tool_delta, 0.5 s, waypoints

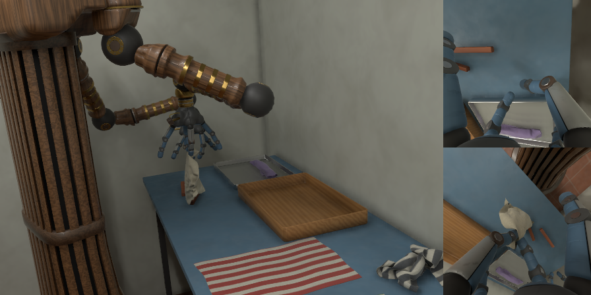R -163 472 1731, -1 100 1, -25 -1 97, 0, tips 0 -9 180, 119 0 176, 0 11 180, -119 0 176. L -177 616 2157, 6 98 -20, -75 18 64, 23, tips 0 21 179, 146 0 158, 0 -22 179, -146 0 157. Base. Camera 725, -2 26 97, 100 8 0

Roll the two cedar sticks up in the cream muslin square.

R496481490500500500500t500509495i500500500m500487493r501500500 L500500500500500500501t500499500i500500500m500499500r500500500 B500500500
